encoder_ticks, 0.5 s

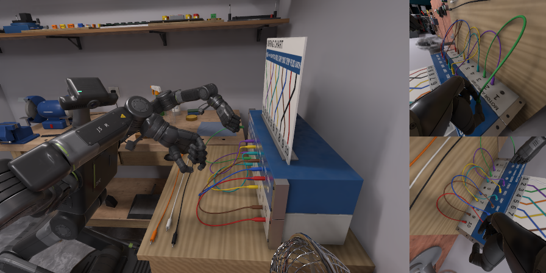R joints 152 46 -104 113 82 -77 -15, 542 -216 196, 56 -61 -56, 54 78 -31, 12, tips 17 28 106, 17 66 108, 7 44 74, -10 41 66, -22 39 59. L joints 130 48 -97 84 103 -54 -80, 684 230 142, 81 17 -56, 2 95 31, 1, tips 18 -34 106, 18 -57 108, 6 -45 63, -10 -43 55, -22 -42 51. Torso joints 136. Base. Camera 612 -694 513, -9 91 -41, 100 8 -4
3780,2572,864,3330,2976,1174,1881,12,17,28,106,17,66,108,7,44,74,-10,41,66,-22,39,59,3521,2594,947,3007,3223,1439,1140,1,18,-34,106,18,-57,108,6,-45,63,-10,-43,55,-22,-42,51,136,0,0,2048

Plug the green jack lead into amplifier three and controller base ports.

3780,2572,863,3330,2975,1174,1881,12,17,28,106,17,66,108,7,44,74,-10,41,66,-21,39,58,3523,2577,940,2973,3250,1434,1108,0,18,-41,102,20,-51,104,6,-45,63,-11,-43,56,-22,-42,51,136,0,0,2048
